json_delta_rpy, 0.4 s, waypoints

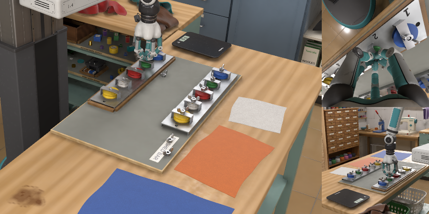R 385 129 71, 0 0 -100, 99 12 0, 11, tips 0 -12 142, 11 -7 142, 9 11 143, -9 10 143, -11 -5 142. Camera 1429 -1388 997, -45 72 -53, 82 57 7

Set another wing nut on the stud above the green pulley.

{"arm": {"position": {"x": 0.4, "y": 1.6, "z": -0.9}, "rotation": {"roll": -0.2, "pitch": 0.0, "yaw": -40.4}, "grip": 0.00, "thumb": {"thumb_x": 0.0, "thumb_y": 5.0, "thumb_z": -3.0}, "index": {"index_x": -8.0, "index_y": 5.0, "index_z": -5.0}, "middle": {"middle_x": -6.0, "middle_y": -8.0, "middle_z": -5.0}, "ring": {"ring_x": 5.0, "ring_y": -7.0, "ring_z": -5.0}, "little": {"little_x": 8.1, "little_y": 3.0, "little_z": -5.0}}}
